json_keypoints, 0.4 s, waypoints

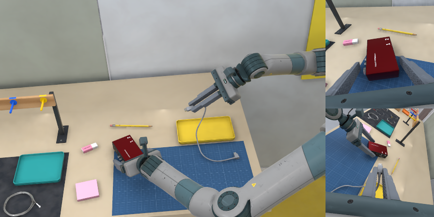R 631 360 189, 47 65 -60, 88 -34 32, 14. L 725 595 24, 82 -17 -54, -21 -98 0, 109. Camera -285 1189 1231, 61 -46 -65, -64 -77 -6
{"right": {"points": [574.4, 282.6, 261.6, 615.7, 365.8, 183.8, 645.7, 354.2, 194.8]}, "left": {"points": [626.2, 615.5, 88.8, 711.4, 531.4, 23.7, 737.9, 657.7, 23.3]}}

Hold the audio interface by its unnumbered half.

{"right": {"points": [574.4, 282.5, 261.6, 621.9, 363.3, 186.0, 639.6, 356.5, 192.5]}, "left": {"points": [625.8, 615.3, 88.3, 714.5, 548.4, 23.1, 733.8, 640.2, 22.7]}}
